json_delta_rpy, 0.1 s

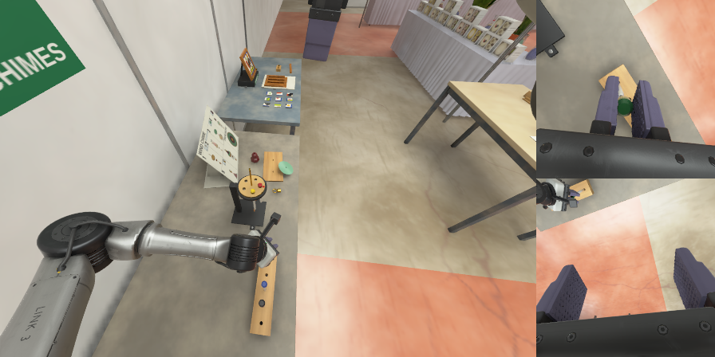R 606 -132 738, 1 5 -100, 94 -35 -1, 94. L 414 -29 236, 30 -41 -86, -81 -58 0, 17. Base. Camera 234 -7 840, 60 -6 -79, -9 -100 0

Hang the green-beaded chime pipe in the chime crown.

{"left": {"position": {"x": 10.8, "y": 3.3, "z": 18.4}, "rotation": {"roll": -0.1, "pitch": -0.1, "yaw": -0.5}, "grip": 0.09}}
